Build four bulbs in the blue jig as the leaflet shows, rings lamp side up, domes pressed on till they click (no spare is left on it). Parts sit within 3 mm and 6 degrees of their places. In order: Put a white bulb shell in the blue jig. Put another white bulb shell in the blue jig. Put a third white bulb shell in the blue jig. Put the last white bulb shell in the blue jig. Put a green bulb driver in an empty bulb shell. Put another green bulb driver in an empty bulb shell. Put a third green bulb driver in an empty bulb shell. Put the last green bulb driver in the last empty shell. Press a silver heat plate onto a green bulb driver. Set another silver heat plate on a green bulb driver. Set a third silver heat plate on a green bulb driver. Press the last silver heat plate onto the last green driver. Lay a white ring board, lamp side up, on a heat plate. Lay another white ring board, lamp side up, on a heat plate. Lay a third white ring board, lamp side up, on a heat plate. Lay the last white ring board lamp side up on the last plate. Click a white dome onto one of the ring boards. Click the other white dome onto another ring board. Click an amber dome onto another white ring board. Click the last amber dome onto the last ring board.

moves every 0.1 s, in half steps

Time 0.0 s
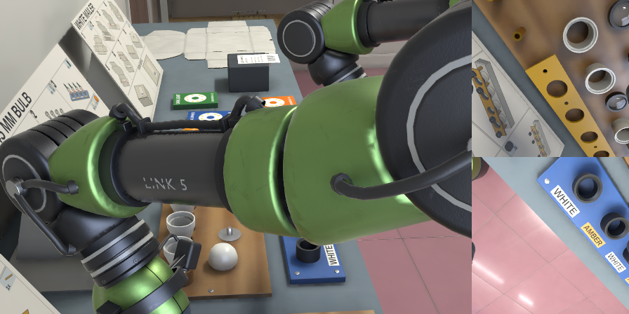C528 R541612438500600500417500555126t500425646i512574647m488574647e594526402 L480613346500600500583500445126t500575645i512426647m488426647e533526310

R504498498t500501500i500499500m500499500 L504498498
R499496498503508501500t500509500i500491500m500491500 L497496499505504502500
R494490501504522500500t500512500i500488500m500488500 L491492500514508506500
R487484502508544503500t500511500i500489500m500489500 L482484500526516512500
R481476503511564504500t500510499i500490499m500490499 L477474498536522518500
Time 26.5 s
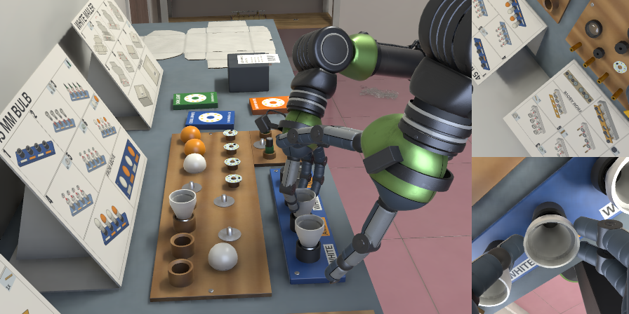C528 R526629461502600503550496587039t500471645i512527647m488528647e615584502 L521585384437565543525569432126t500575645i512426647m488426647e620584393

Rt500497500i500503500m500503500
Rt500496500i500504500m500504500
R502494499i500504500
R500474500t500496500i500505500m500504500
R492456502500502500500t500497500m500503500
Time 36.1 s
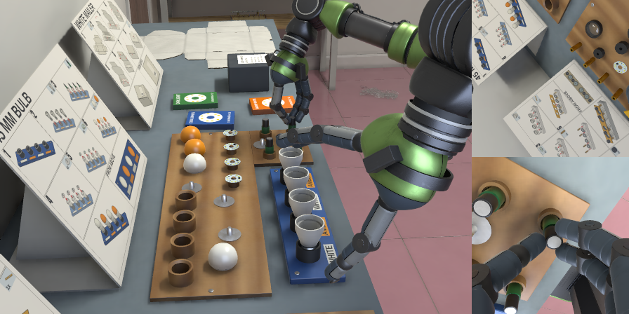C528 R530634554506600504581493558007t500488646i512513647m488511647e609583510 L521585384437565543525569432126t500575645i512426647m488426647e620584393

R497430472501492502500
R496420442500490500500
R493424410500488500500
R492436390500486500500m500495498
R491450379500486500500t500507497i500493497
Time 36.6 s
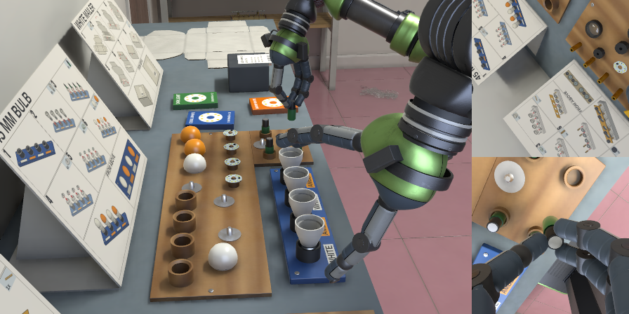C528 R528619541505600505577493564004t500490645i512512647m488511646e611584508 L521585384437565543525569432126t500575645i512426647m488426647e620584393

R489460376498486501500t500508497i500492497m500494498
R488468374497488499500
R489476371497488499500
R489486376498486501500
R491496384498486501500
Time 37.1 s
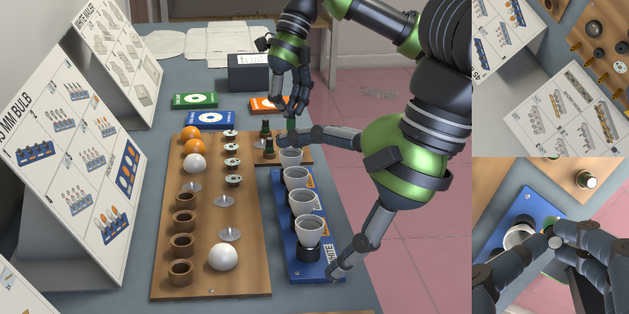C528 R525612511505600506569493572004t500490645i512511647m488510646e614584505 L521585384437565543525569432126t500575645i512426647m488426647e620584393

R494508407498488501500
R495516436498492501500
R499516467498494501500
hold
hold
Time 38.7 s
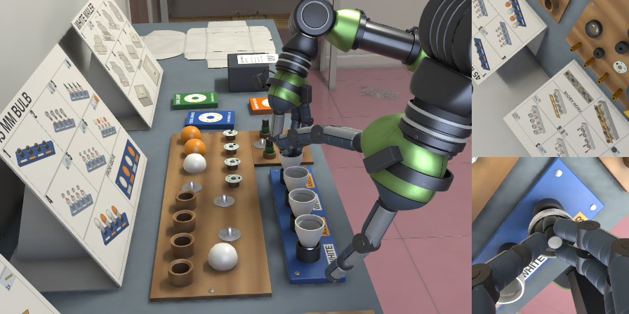C528 R524626500504600506565492576005t500489646i512512647m488511646e618584504 L521585384437565543525569432126t500575645i512426647m488426647e620584393

Rt500498500i500502500m500502500
Rt500497500i500503500m500503500
R503496501
R501492502t500496500i500504500m500504500
R502476504500502500500t500494500i500505500m500506500
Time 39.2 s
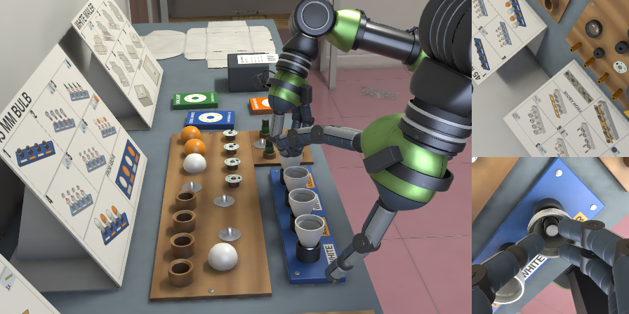C528 R524626500504600506565492576012t500485645i512515647m488515646e618584504 L521585384437565543525569432126t500575645i512426647m488426647e620584393

R500458509500506500500i500503500m500503500
R494446537500508500500i500501500
R488444571500510500500t500499500
R483462600500510500500
R480482617500512500500
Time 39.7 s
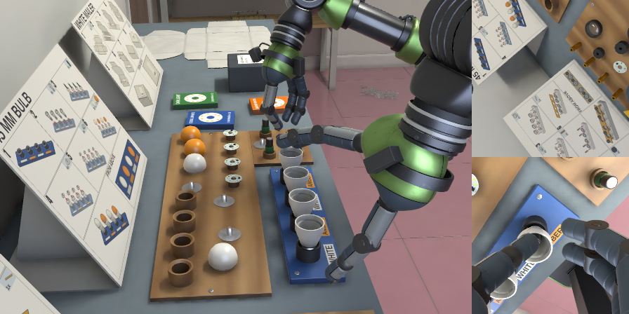C528 R522616510504600506569493572018t500482645i512517647m488517646e614584505 L521585384437565543525569432126t500575645i512426647m488426647e620584393

R480504622499512498500
R479516624500512500500
R480526622500512500500
R482532621500510500500
R483538614500510500500
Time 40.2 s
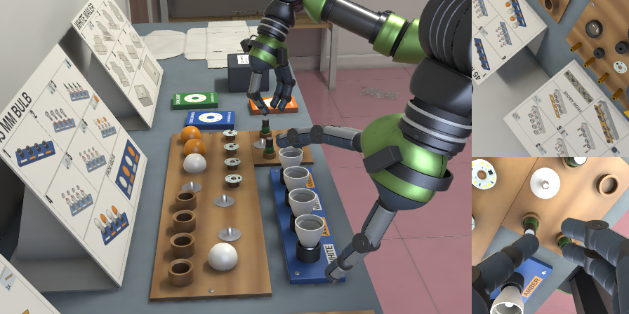C528 R517621539506600504576493565018t500482645i512517647m488517646e604583510 L521585384437565543525569432126t500575645i512426647m488426647e620584393

R483538605500510500500
R487536581503510501500
R491530558503508501500
R497520530503506501500
hold
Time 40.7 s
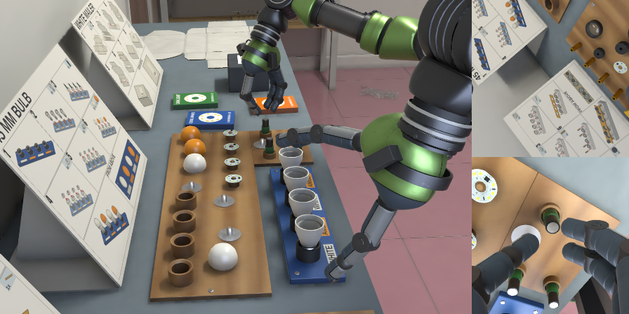C528 R515628554506600504580493560018t500482645i512517647m488517646e598581516 L521585384437565543525569432126t500575645i512426647m488426647e620584393

hold
R502498499500500500500
hold
R502502499
R502518499
R503534496
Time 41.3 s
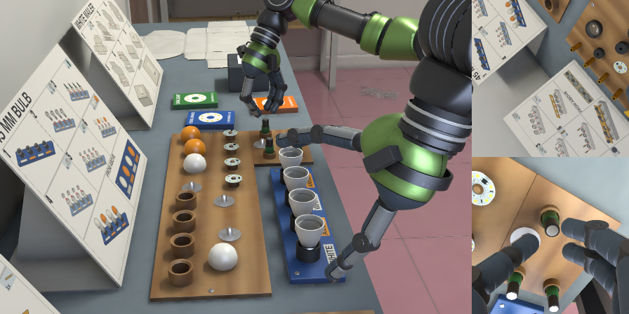C528 R515629554506600504580493560018t500482645i512517647m488517646e598581517 L521585384437565543525569432126t500575645i512426647m488426647e620584393

R503536496
R504528498t500504500i500496500m500497500
R502516499t500505500i500495500m500496500
Ri500495500m500496500
R500502500t500505500i500495500m500496500
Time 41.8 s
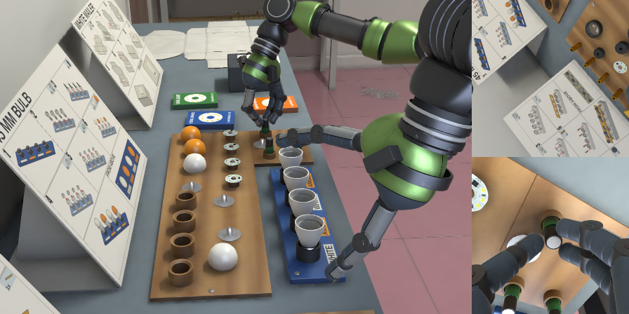C528 R515635554506600504580493560010t500486645i512513647m488513646e599581516 L521585384437565543525569432126t500575645i512426647m488426647e620584393

Rt500505500i500495500m500496500
Rt500505500i500495500m500496500
R502494499t500499500i500500499m500495500
R502474499500498500500t500503498i500497498m500498499
R503450492500494500500t500507497i500494497m500497498
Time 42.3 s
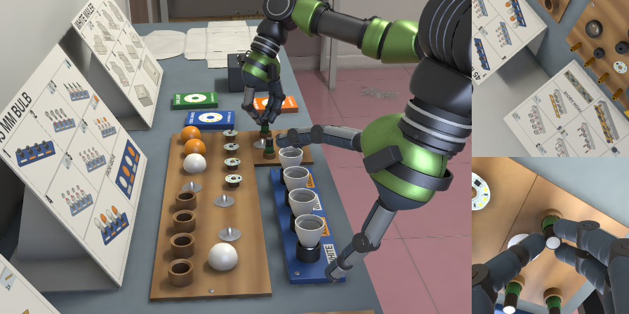C528 R515632554506600504579493561006t500488646i512511647m488510647e598581516 L521585384437565543525569432126t500575645i512426647m488426647e620584393

R508430462500490500500t500509496m500497498
R513424424500488500500t500506498
R517432391500486500500
R520442374500486500500t500506498i500494498m500495498
R521456367500486500500t500507497i500493498
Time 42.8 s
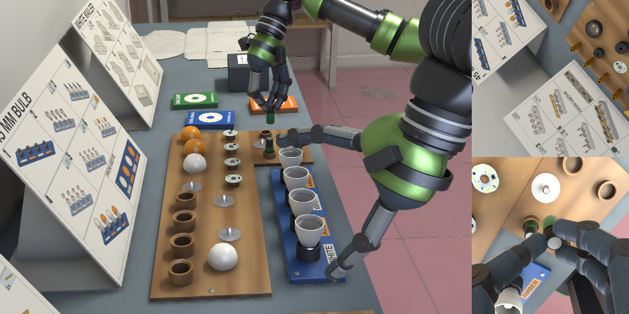C528 R517619538505600505574493567005t500489645i512511646m488511646e603582511 L521585384437565543525569432126t500575645i512426647m488426647e620584393

R521464364498486501500t500508497
R521472364498486501500m500495498
R521476362497486499500i500493497
R521480362497486499500
R522484361497486499500
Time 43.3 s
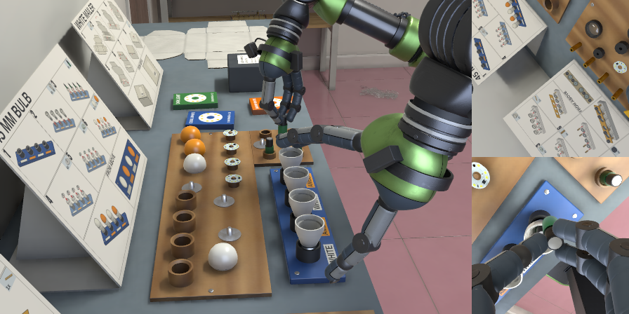C528 R521613505505600506566493575004t500490645i512511647m488511646e611584505 L521585384437565543525569432126t500575645i512426647m488426647e620584393

R521492364498486501500
R521500369498486501500
R516510394500488500500
R512516425500490500500
R507516461
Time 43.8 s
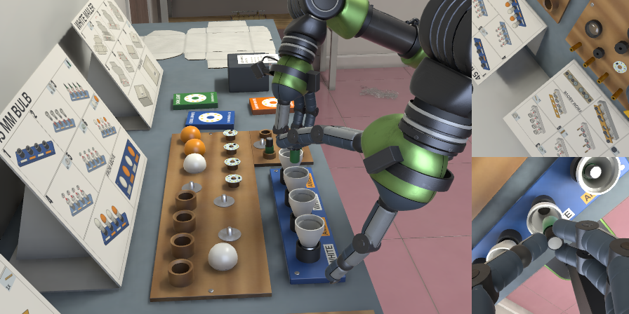C528 R525613482504600507559492581004t500490645i512511647m488511646e614584503 L521585384437565543525569432126t500575645i512426647m488426647e620584393

R505508484497496499500
R503502496
hold
hold
R501516502
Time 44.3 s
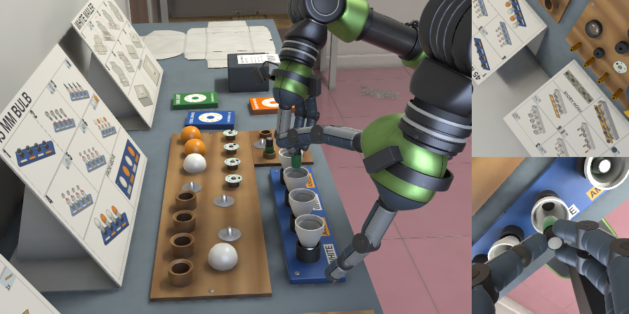C528 R525615480504600506557493582004t500490645i512511647m488511646e614584503 L521585384437565543525569432126t500575645i512426647m488426647e620584393

R502534504
R504548503
R504552503
R503542501501500502500
R503530501t500505498i500495498m500496498
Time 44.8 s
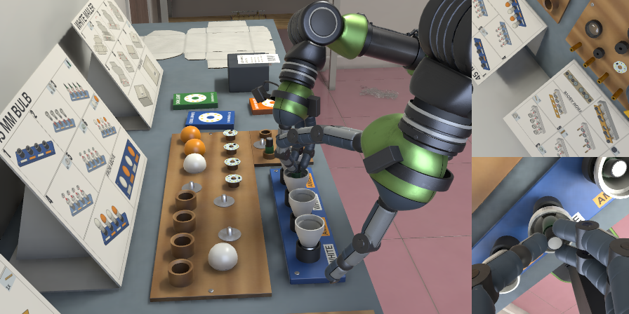C528 R525624481505600506557493582004t500490645i512511647m488511646e617584503 L521585384437565543525569432126t500575645i512426647m488426647e620584393

R500518500t500502499i500498499m500499499
Rt500499500i500501500m500501500
Rt500498500i500502500m500502500
Rt500497500i500503500m500503500
R503498501
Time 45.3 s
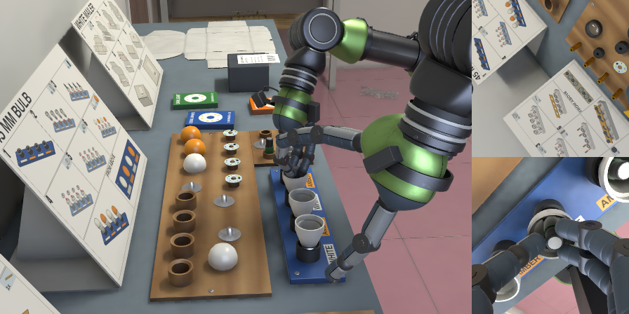C528 R525626480504600506557493582009t500487645i512513647m488513646e617584503 L521585384437565543525569432126t500575645i512426647m488426647e620584393

R503492501t500496500i500504500m500504500
R504474503500504500500t500495500i500504500m500504500
R504454512500506500500
R505446547500510500500m500501501
R511452584500512500500
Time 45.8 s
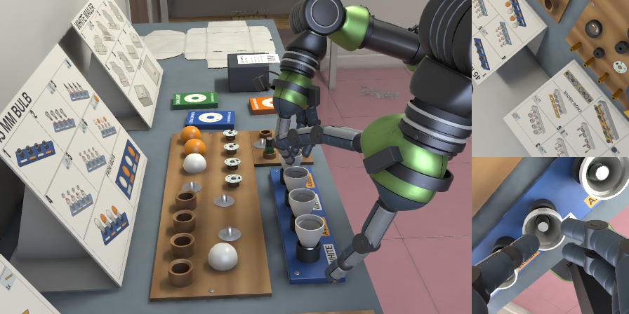C528 R525620483504600506560493580018t500482645i512517647m488517646e617584503 L521585384437565543525569432126t500575645i512426647m488426647e620584393

R515476615500514500500
R518500630500516500500
R519522631500516500500
R516534631500516500500
R516542626502514499500
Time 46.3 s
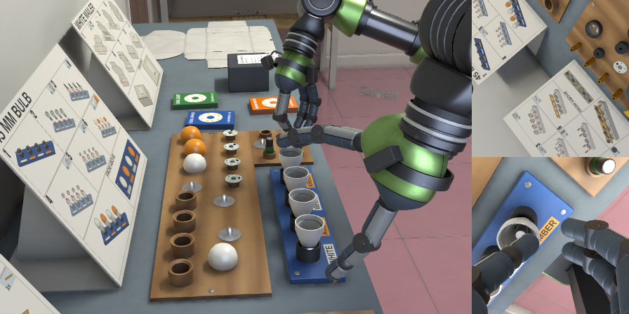C528 R529621512505600504569494572018t500482645i512517647m488517647e620584503 L521585384437565543525569432126t500575645i512426647m488426647e620584393

R516542617502514499500
R514538596502512499500
R511528571503510501500
R504516540503506501500
R503506519
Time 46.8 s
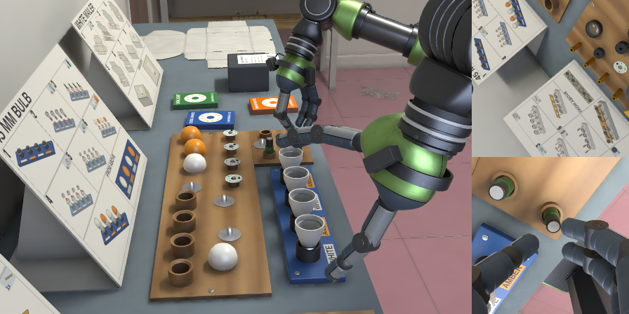C528 R531628529505600504575493566018t500482645i512517647m488517647e619584503 L521585384437565543525569432126t500575645i512426647m488426647e620584393

hold
hold
hold
R502518499
R504536498
R504540498
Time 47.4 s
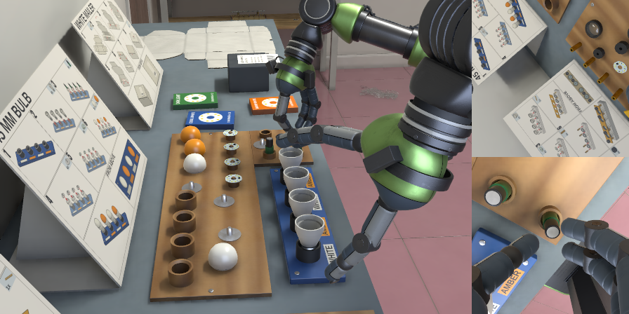C528 R531630530505600505575493566018t500482645i512517647m488517647e619584503 L521585384437565543525569432126t500575645i512426647m488426647e620584393

R502530499t500503501i500496500m500495500
R502516499t500504501i500495500m500494500
R502508499t500504500i500495500m500494500
Rt500506500i500495500m500494500
Rt500506500i500495500m500494500
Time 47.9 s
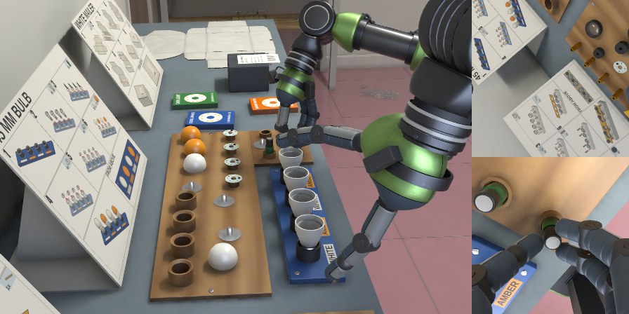C528 R531635529505600505575493566009t500485646i512513647m488511647e620584503 L521585384437565543525569432126t500575645i512426647m488426647e620584393

Rt500503500i500495500m500494500
R502494499t500503499i500497499m500497499
R502476499498498501500t500506497i500495497m500495497
R500450496498496501500t500510495i500493496m500494496
R498418479500492500500
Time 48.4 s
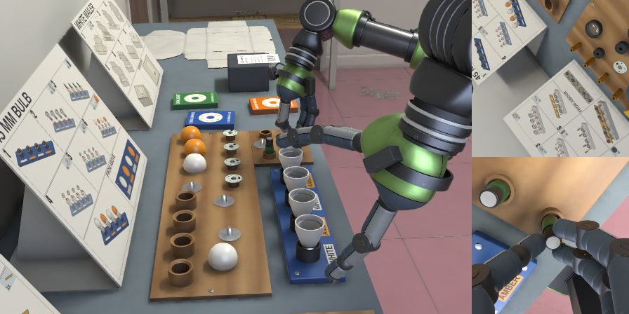C528 R531631529505600504574494567004t500488646i512511647m488508647e619584503 L521585384437565543525569432126t500575645i512426647m488426647e620584393

R497400454500488500500t500509496i500492497m500493497
R496406420500486500500
R496424393500484500500
R495448375499484498500
R494464367499484498500
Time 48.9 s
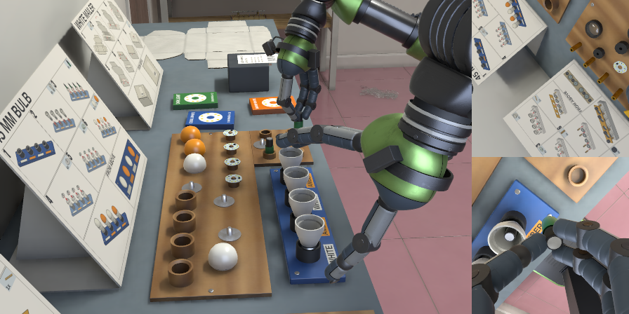C528 R529614515504600506568493573003t500489645i512511647m488508646e619584504 L521585384437565543525569432126t500575645i512426647m488426647e620584393

R492478363497486499500
R491486361498486501500
R493496360498486501500
R493502360498486501500
R493510365498486501500
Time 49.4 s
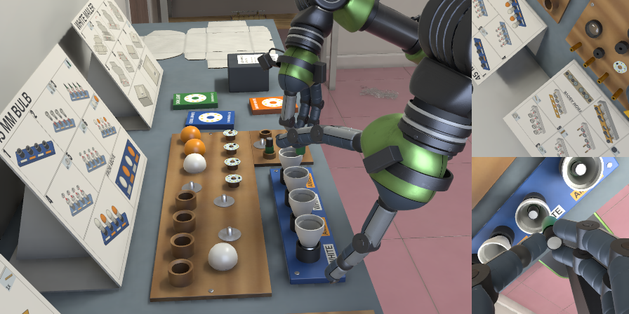C528 R527611482504600506558492581003t500489645i512511647m488508646e616584503 L521585384437565543525569432126t500575645i512426647m488426647e620584393

R492514372498486501500
R496518397498486501500
R496518424498488501500
R499514458
hold
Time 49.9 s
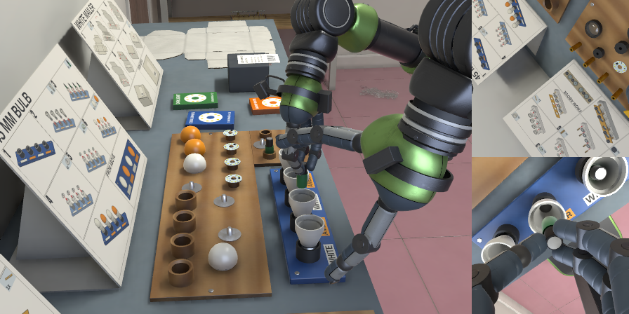C528 R526614461503600506551493586003t500489645i512511647m488508646e610584501 L521585384437565543525569432126t500575645i512426647m488426647e620584393

hold
hold
hold
R502516504501500502500
R504536504503500501500
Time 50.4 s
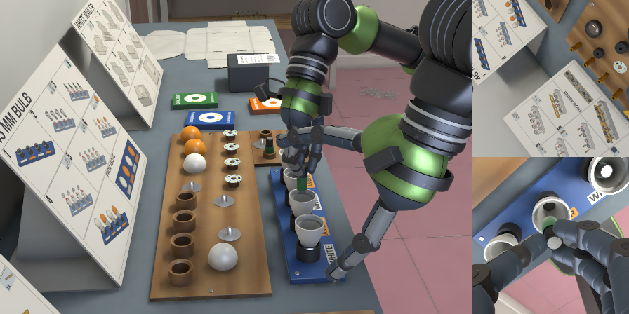C528 R526615460503600506550493586003t500489645i512511647m488508646e611584501 L521585384437565543525569432126t500575645i512426647m488426647e620584393

R504550504503500501500
R504552503
R504542503
R503530501t500506498i500493498m500495499
R503516501t500502499i500498499m500498499
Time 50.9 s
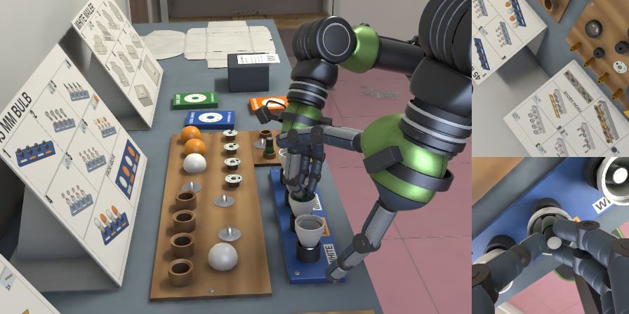C528 R526625461503600507550492586003t500489645i512511647m488508647e613584502 L521585384437565543525569432126t500575645i512426647m488426647e620584393

Rt500499500i500501500m500501500
Rt500498500i500502500m500502500
Rt500497500i500503500m500504500
hold
R500494500t500497500i500504500m500503500
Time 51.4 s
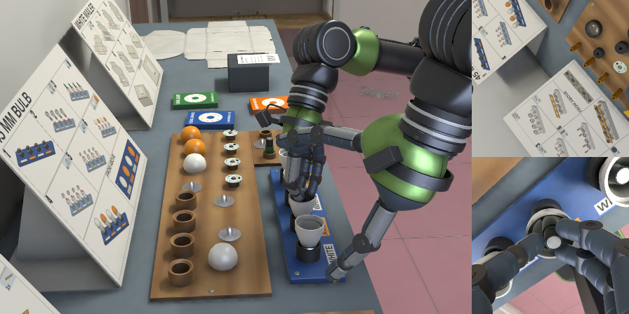C528 R526626461503600507550492586009t500486645i512514647m488511647e613584502 L521585384437565543525569432126t500575645i512426647m488426647e620584393

R499476503500502500500t500495500i500505500m500507500
R499458512500506500500t500495500i500505500
R495446543500510500500t500498500i500501500m500504500
R490450579500512500500
R487466607500514500500
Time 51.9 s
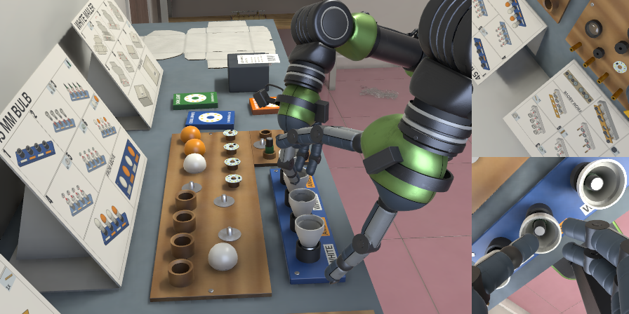C528 R525618467503600507555493583018t500482645i512518647m488517647e613584502 L521585384437565543525569432126t500575645i512426647m488426647e620584393

R485486622500514500500
R483504627500514500500
R481514628500512500500
R483520627500512500500
R483524627500514500500
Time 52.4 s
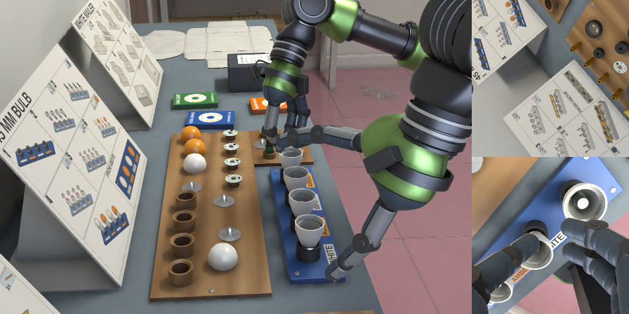C528 R521618494504600505563493578018t500482645i512517647m488517647e613584504 L521585384437565543525569432126t500575645i512426647m488426647e620584393

R482528625500514500500
R482530625502514499500
R484532620502514499500
R486530610502512499500
R488526589500512500500
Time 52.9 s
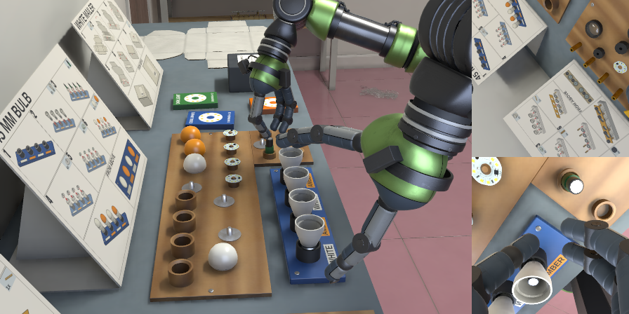C528 R517625520505600504570493571018t500482645i512517647m488517647e608583507 L521585384437565543525569432126t500575645i512426647m488426647e620584393

R493520566500510500500
R497510539
hold
hold
hold
hold
